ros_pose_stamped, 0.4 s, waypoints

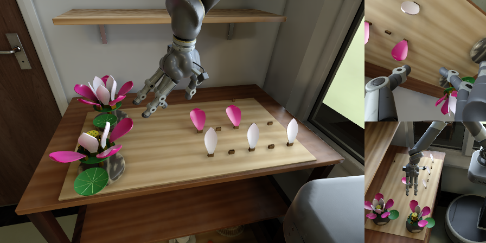R 569 294 177, 22 8 -97, -47 88 -4, 71, tips 0 -48 176, 30 125 157, 0 46 178, -30 124 157. Camera -1 347 488, 81 -10 -57, -11 -99 2
pose: {position: {x: 0.5689, y: 0.2938, z: 0.1774}, orientation: {x: -0.245, y: 0.963, z: 0.011, w: 0.115}}
gripper: {position: 0.0710}
thumb: {thumb_x: 0.0000, thumb_y: -0.0484, thumb_z: 0.1759}
index: {index_x: 0.0303, index_y: 0.1246, index_z: 0.1568}
middle: {middle_x: 0.0000, middle_y: 0.0459, middle_z: 0.1780}
ring: {ring_x: -0.0303, ring_y: 0.1244, ring_z: 0.1570}

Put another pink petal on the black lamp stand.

pose: {position: {x: 0.6366, y: 0.2035, z: 0.1044}, orientation: {x: -0.044, y: 0.987, z: 0.019, w: 0.152}}
gripper: {position: 0.0713}
thumb: {thumb_x: 0.0000, thumb_y: -0.0493, thumb_z: 0.1759}
index: {index_x: 0.0303, index_y: 0.1241, index_z: 0.1573}
middle: {middle_x: 0.0000, middle_y: 0.0463, middle_z: 0.1780}
ring: {ring_x: -0.0303, ring_y: 0.1244, ring_z: 0.1569}
